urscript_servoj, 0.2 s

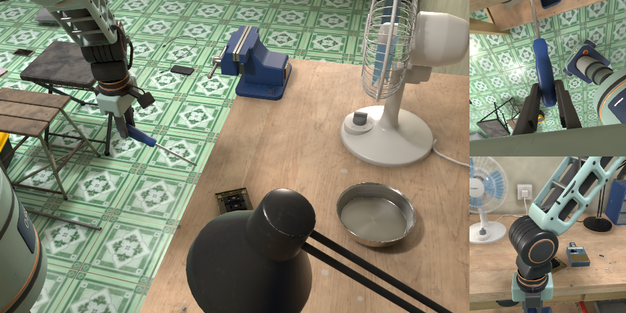R joints 38 46 54 130 -66 40 -67, 428 51 90, 0 0 -100, -73 -68 0, 22. Torso joints 248. Camera 269 -782 775, 32 65 -69, 87 -49 -5
servoj([0.6650, 0.8076, 0.9488, 2.2727, -1.1590, 0.6957, -1.1613])
rq_move(186)
set_torso([0.248])

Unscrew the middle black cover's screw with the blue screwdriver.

servoj([0.5975, 0.8764, 0.8475, 2.2603, -1.2856, 0.6460, -1.1132])
rq_move(255)
